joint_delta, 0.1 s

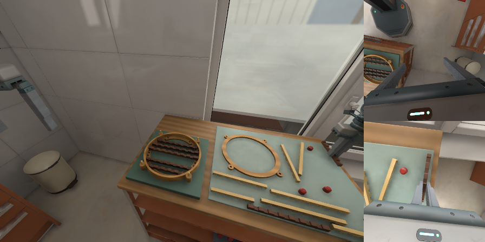R joints 101 74 -113 56 -80 80 3, 523 -786 39, 0 0 -100, -38 -92 0, 11. L joints 128 67 -99 109 113 -110 44, 474 423 320, 0 0 -100, 0 100 0, 128. Torso joints 620. Base. Camera 142 -8 561, 80 -6 -59, -7 -100 0

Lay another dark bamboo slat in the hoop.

R534516511619466526584489 B500500500
